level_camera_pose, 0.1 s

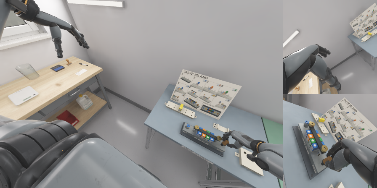R 525 622 173, 0 100 0, -4 0 100, 12, tips 17 33 123, 25 63 125, 6 62 124, -13 42 57. L -295 169 420, 0 100 0, -51 0 -86, 96, tips 17 13 122, 29 -106 123, 6 -107 125, -18 -107 121. Base. Camera 722, 0 73 68, 100 0 0
R631656293500600500496500600012t500500500i500500500m500500500r500500500 L426542355500600500449500414096t500500500i500500500m500500500r500500500 B500500500

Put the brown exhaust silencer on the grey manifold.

R632656293500600500496499600000t502517494i499490497m500491496r500499500
